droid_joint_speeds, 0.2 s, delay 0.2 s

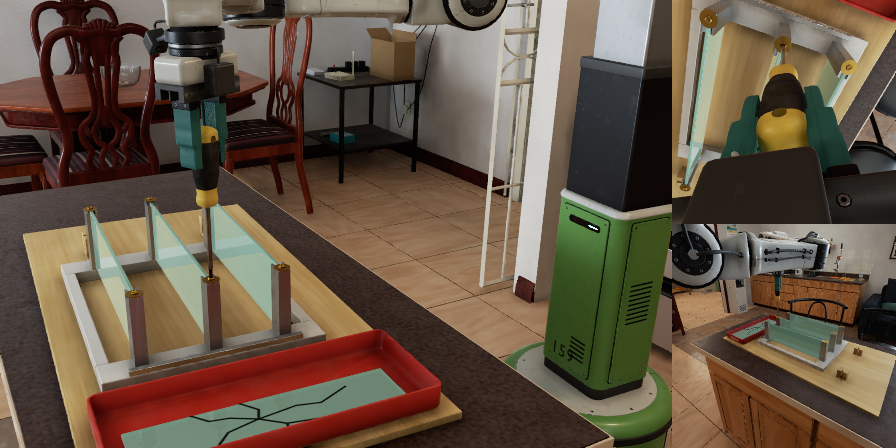R joints 15 89 -80 91 90 -99 -43, 870 236 303, -1 2 -100, 87 50 0, 31. Torso joints 560. Base. Camera 1110 1123 551, -40 -85 -35, -90 43 1

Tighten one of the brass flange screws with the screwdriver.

[-0.01, -0.04, 0.05, 0.02, -0.06, -0.07, 2.11, 0.77, -0.005, 0.000, 0.000, 0.00]
